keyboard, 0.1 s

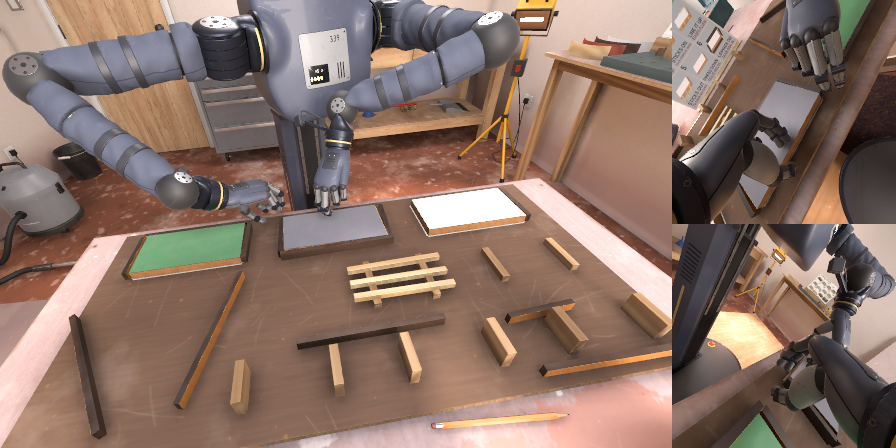R -194 439 602, 29 93 22, 75 -36 56, 31, tips 15 24 124, 24 69 125, 6 70 126, -10 40 66, -21 39 59. L -42 433 619, 5 99 13, 36 -14 92, 31, tips 15 -24 124, 23 -69 125, 6 -69 125, -10 -40 66, -21 -39 60. Base. Camera 482, -4 63 78, 100 6 0

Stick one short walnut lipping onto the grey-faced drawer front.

R> d2 r1 s2 i1 e1 l1
